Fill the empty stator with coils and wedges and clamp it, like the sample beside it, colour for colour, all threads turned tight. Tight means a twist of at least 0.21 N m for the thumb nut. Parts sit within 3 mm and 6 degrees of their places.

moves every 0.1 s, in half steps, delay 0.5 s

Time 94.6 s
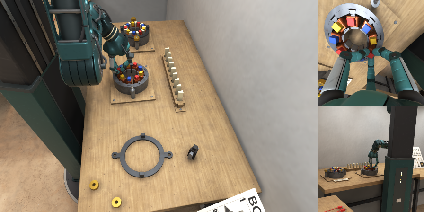C552 R463642409498600498402497480011t500487651i511507652m487508651e456580341

R500504500t500514492i481493489m517491490
Rt500505498i493497497m506497497
Rt500499500i501500500m499500500
Rt500499500i501501500
Rt500498500i502501500m499501500
Rt500498499i502501500m498501500
Ri502501500
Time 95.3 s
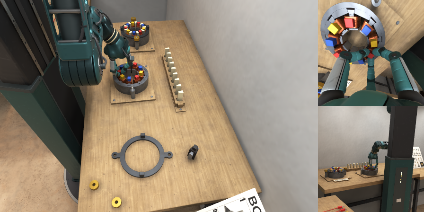C552 R464644408498600498402497480012t500486652i512507652m486508651e456580341

Ri503501501m497502501
R500500500t500499500
R500490500
R500476500i503501501m497502501
R504462500t500499501m500500501
R511458502500502500500t500497501i503502500m499500500
R528466503500508500500t500497501
R548478506501512498500t500497501m499500500
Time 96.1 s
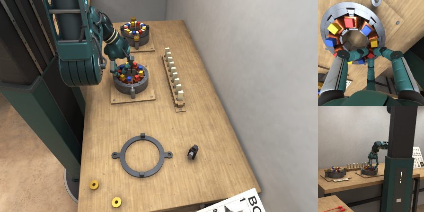C552 R464644408498600498402497480018t500483651i514508652m484509651e456580341

R574486505501516498500
R594490498501518498500
R613492486501516498500
R623494474499514497500
R626498461
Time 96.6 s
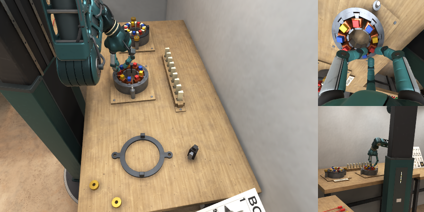C552 R468635409498600498401497484024t500480652i518510652m482510652e452581342

R624500453502500497500
R613504444502492497500
R598508442500486496500
R583508454500484496500
R572508473499484497500
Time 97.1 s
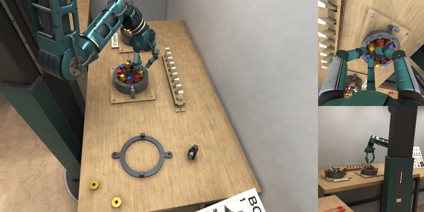C552 R495633406498600499400498498025t500479652i518511652m482510652e440583354

R552506487499488497500
R533504492
R514500497501498498500
hold
R498500499
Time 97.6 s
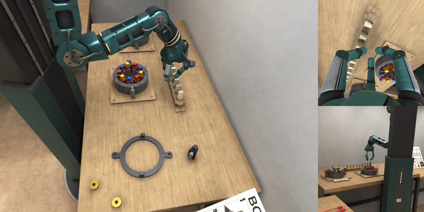C552 R521634393499600500401499489025t500479652i518511652m482510652e445585366

hold
hold
hold
R499506502
R497512501499500502500
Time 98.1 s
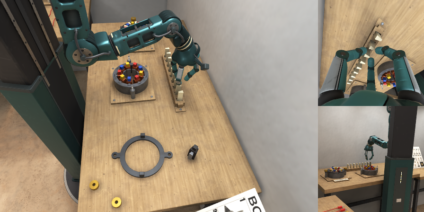C552 R528635392500600500401500484025t500479652i518511652m482510652e448585367

R497524501
R498532499
R498536499500502500500
R498534499t500503500i498499500m501499500
R500526500t500505500i494496500m506496500
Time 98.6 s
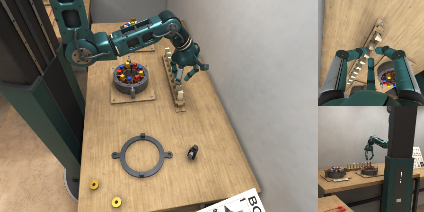C552 R527636392500600500401500484025t500479652i518511652m482510652e448585367

R500518500i492495500m505497500
Rt500505500i496498500
R500502500t500505500i496498500m504498500
Rt500504498i496498498m505497498
Rt500513493i483490490m517490490
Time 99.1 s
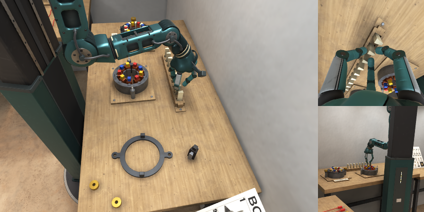C552 R527644391499600500401499485024t500480652i518510652m482510652e447585367

Rt500521487i473485480m527485480
R500496500
R500484500t500518490i476486482m524486482
R500470500t500516490m523487483
R500450500t500516491i477487484m522487484
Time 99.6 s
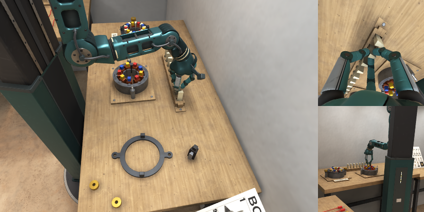C552 R527646391499600500401499485010t500487652i511507652m488507652e447585367

R500434500t500515491i478487484
R497428501500502500500m522488485
R489432503499506502500t500514492i479488485
R473446510499518502500m521488485
R456462515500528500500
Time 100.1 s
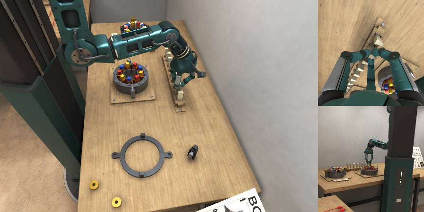C552 R527641391500600500401500485006t500489651i510506651m490506651e447585367

R433478523500540500500
R415488528499550502500
R401498534499556502500
R397504536500556500500
R405506529500546500500
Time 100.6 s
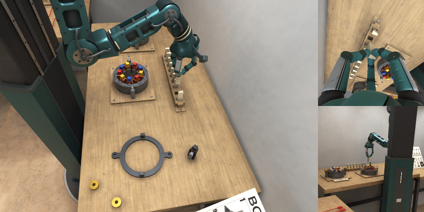C552 R523625393500600500400500494006t500489651i510506651m490506651e446585366

R420508520499534502500
R444506511501520503500
R466506505501512503500
R482504503
hold
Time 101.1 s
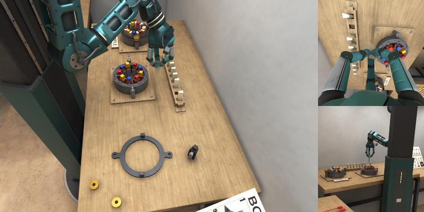C552 R499623401501600500408501538006t500489651i510506651m490506651e444584357

hold
hold
hold
R501508498501498503500
R501516498501498505500
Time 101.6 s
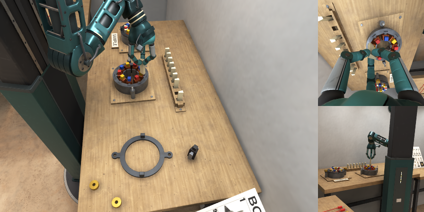C552 R488624403500600500414500551006t500489651i510506651m490506651e445584355

R501528498503498507500
R501534498505498508500
R501530498
R500520500
R496512502
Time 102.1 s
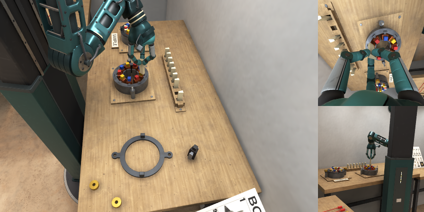C552 R489625403498600500414499550006t500489651i510506651m490506651e445583355

R495504504
R492500505
R490500505
R490500505t500513493i478488485
R492502505
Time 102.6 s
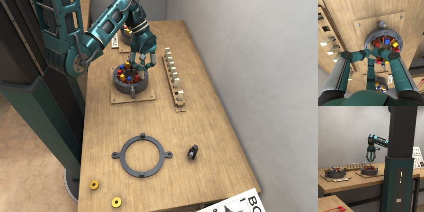C552 R489632402494600502413494549006t500489651i510506651m490506651e443583354

R496504502
R500510500
R501516498
R501520498
R501522498
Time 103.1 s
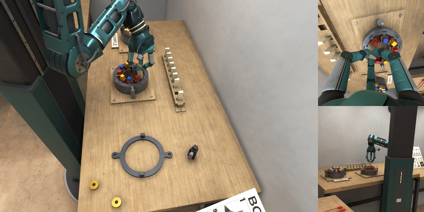C552 R486632404495600502413494549006t500489651i510506651m490506651e444583353

R503524499499500497500
R501518498t500512493i479488485m521489486
R500512500t500509495i484491490m516491490
R500506500t500503498i494497497m506497497
Rt500499500i501500500m499500500
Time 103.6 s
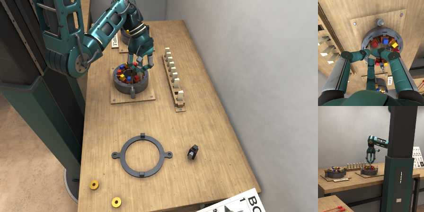C552 R486636404494600502413494549006t500489651i510506651m490506651e444583353

Rt500499500
Rt500498500i501501500m499501500
R500500500t500498500i501501500m499501500
Rt500494500i505503500m495503500
Rt500494501i506504500m494503500
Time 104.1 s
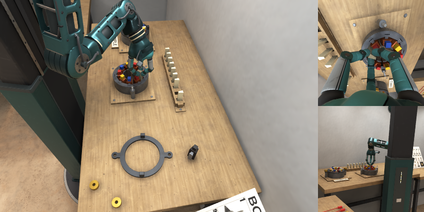C552 R487640404496600502413495549008t500488651i510506652m489506652e444583352

Rt500495501
Rt500497501
hold
hold
Rt500499500
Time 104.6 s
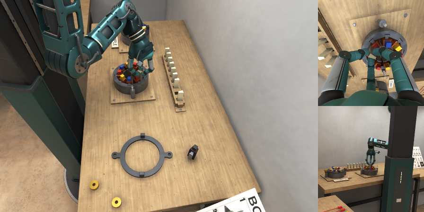C552 R487640404496600502413495549016t500484651i514508652m485508652e444583352

hold
hold
R500490500
R500480500
R500476500
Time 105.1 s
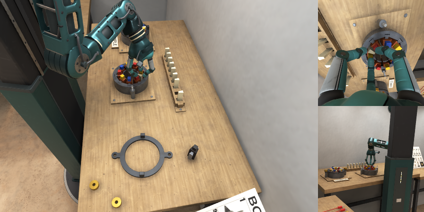C552 R487640404496600502413495549025t500479652i518511652m482511652e444583352

R504480500
R517486503498494499500
R534492506498488499500
R558494512498476499500
R582494514499464497500
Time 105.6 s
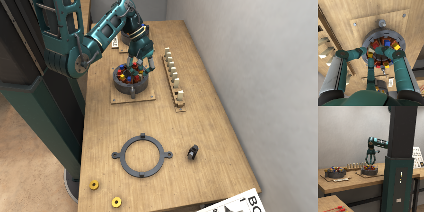C552 R487636404496600502413495549026t500479652i518511652m482511652e444583352

R603496515500448496500
R615500515500438496500
R607504513500440496500
R587506510500450496500
R559506507500466496500
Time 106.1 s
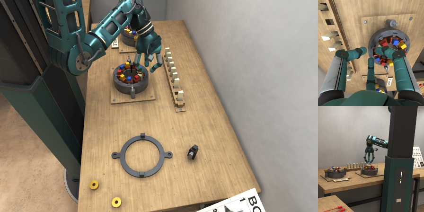C552 R498634406496600500406496534026t500479652i518511652m482511652e445584359

R535502504502480497500
R513500501502490497500
R502500501
hold
R500500500500500500500
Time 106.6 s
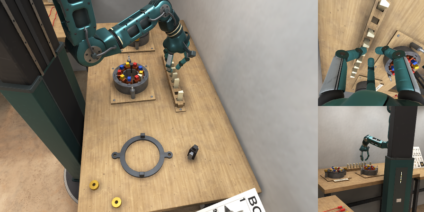C552 R523635409499600499401499489026t500479652i518511652m482511652e453585369

hold
hold
hold
R500506500
R500514500
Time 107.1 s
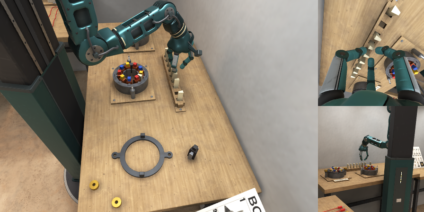C552 R524635409500600500401500484026t500479652i518511652m482511652e453585369

R500524500500502500500
R500532500
R499536502500502500500
R497534501t500502500i498499500m501499500
R500526500t500504500i494496500m506496500
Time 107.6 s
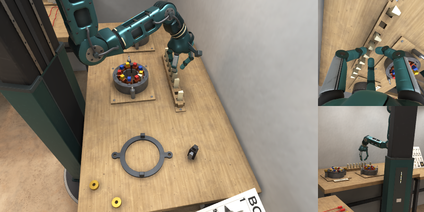C552 R525636409500600500401500484026t500479652i518511652m482511652e453585369

R500518500t500504500i492495500m508495500
R500508500t500504500i496498500m504498500
Rt500504500i496498500m504498500
Rt500504500
Rt500500499i499499500m501500500
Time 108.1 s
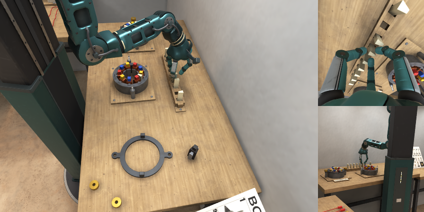C552 R524644409500600500401500486023t500480652i517510652m483510652e453585369

Rt500506497i491495495m509495495
R500496500t500513492i481489487m518489487
R500484500t500519489i475485481m525486481
R500468500t500519488i474485479m526485480
R500448500t500520488i472484477m528484478
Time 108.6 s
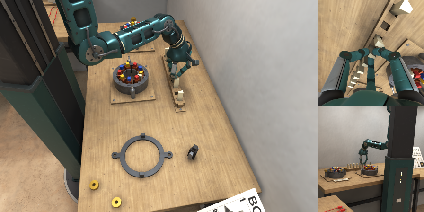C552 R524645409500600500401500486011t500486652i512507653m488507653e453585369

R498432499t500521487i471483475m529483476
R495426501t500522486i470483474m530483475
R482432503
R459446506499502502500i470483475
R433464506499504502500
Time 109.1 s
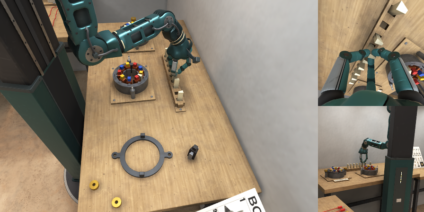C552 R524639409500600500401500486006t500488650i510506651m490506651e453585369

R405482511
R390496513
R395504512500498500500
R414506511502496501500
R444506508501496503500
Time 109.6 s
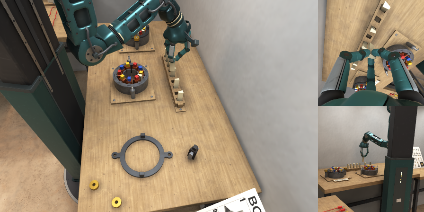C552 R516623410500600500401500487006t500489650i509505651m490506651e450585367

R467506504499496502500
hold
R496500500
hold
hold
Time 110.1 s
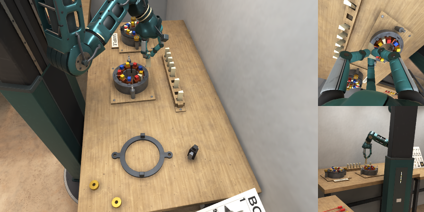C552 R492624413500600500401500485006t500489650i509505651m490506651e445583354

hold
R502508501501502503500
R502518501500502504500
R500528500499504506500
R500532500499504506500
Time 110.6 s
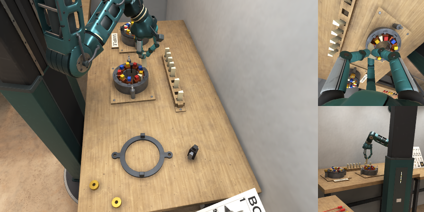C552 R490624413500600499401500484006t500489650i509505651m490506651e445583353

R500528500
R500522500t500521487i470484475m530484475
R497512498i470484475m530484475
R494504499i469484475m530484475
R489500498i469484475m530484475
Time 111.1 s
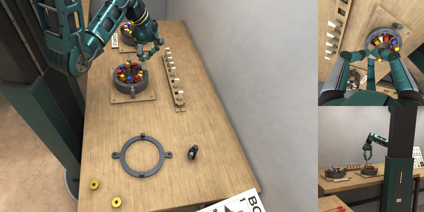C552 R490629413496600499401496487006t500489650i509505651m490506651e445583354

R488500497i469484475m530484475
R488500497i470484475m530484475
R491500499i470484475m530484475
R496504500i469484475m530484475
R500510500i469484475m530484475
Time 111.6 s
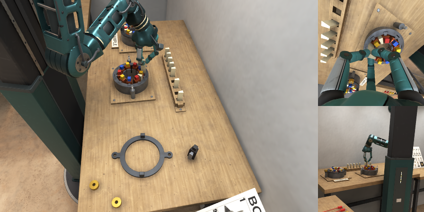C552 R489632413496600499401496487006t500489650i509505651m490506651e444583353

R502516501i469484475m531484475
R503520499i469485475m531484475
R503524499i469485475m531485475
R502524501501500498500i469485475m530485475
R502520501i469485475m530485475
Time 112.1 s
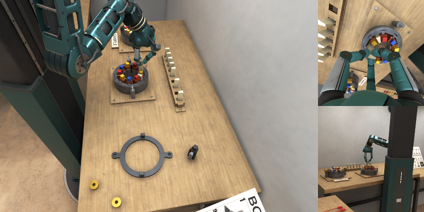C552 R487633412496600499401496487006t500489650i509505651m490506651e444583352

R500514500t500516491i476488483m524488483
Rt500506497i491496495m509496495
Rt500499500i501500500m499500500
Rt500499500
Rt500498500i501501500m499501500
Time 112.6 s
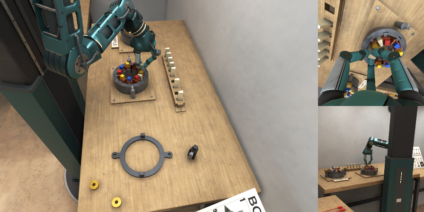C552 R488639413497600499401496487006t500489650i509505651m490506651e444583351

Rt500498499i501501499m499501499
Rt500496499i503502499m497502499
Rt500497500
Rt500499500i503502500m497502500
Rt500498501i504502501m497502501
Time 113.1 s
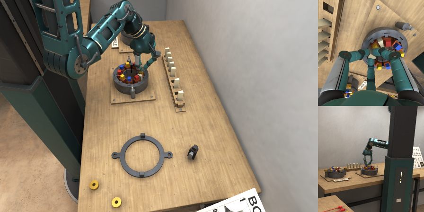C552 R488640413497600499401497487011t500486650i512507652m488507651e444583351

Rt500497502m497502502
Rt500496502i503502501
Ri502501501
hold
hold
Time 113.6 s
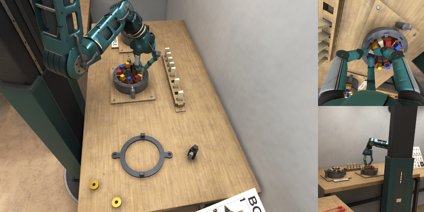C552 R488640413497600499401497487018t500483650i515509651m484509651e444583351

R500490500
R500480500
R500478500
R503480502
R513486510500502500500
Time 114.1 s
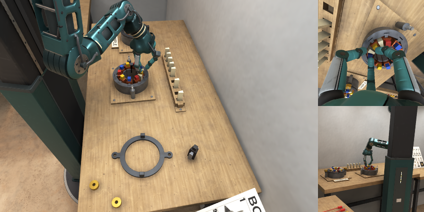C552 R488640413497600499401497487025t500479652i518510652m482510652e444583351

R527492521499502497500
R548494536
R571492549
R590494563501498498500
R598500570502496497500
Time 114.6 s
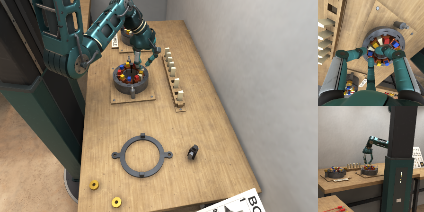C552 R489635413497600499401497487025t500479652i518510652m482510652e444583353

R589504565
R573506553500498496500
R549504534500498496500
R528502519
R512500507501498498500
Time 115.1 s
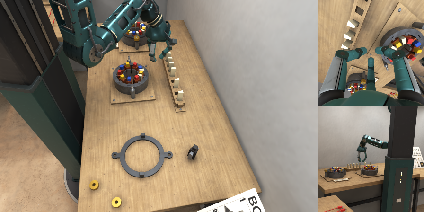C552 R508634427498600499401498486025t500479652i518510652m482510652e454585371

R503500502
hold
hold
hold
R499506502
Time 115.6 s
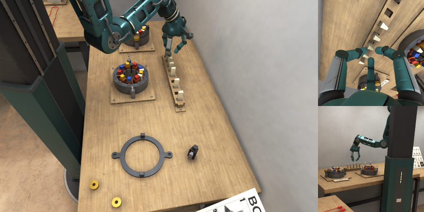C552 R520635436500600499401500485025t500479652i518510652m482510652e462584381

R499512502
R499524502502498501500
R501532503
R500536500
R500534500t500501500i498499500m502499500
R500526500t500507500i496498500m504498500
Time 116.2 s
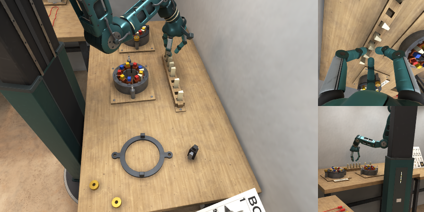C552 R520636436501600500401501484025t500479652i518510652m482510652e462584381

R500518500t500509500
Rt500504500i496498500m504497500
Rt500503500i496498500m504497500
R500500500i496498500m504498500
Rt500502499i497498498m503498498
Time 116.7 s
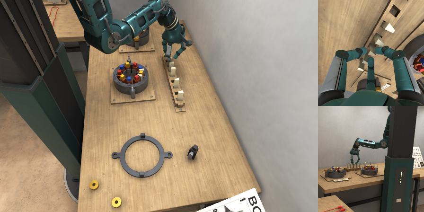C552 R520644436500600500401500483022t500481652i517510652m483510652e462584381

Rt500509496i488493493m512493493
R500498500t500516491i480489486m520488486
R500486500t500517491i479488486m522487485
R500472500t500517490i479488485m522487484
R500454500t500516491m521488485
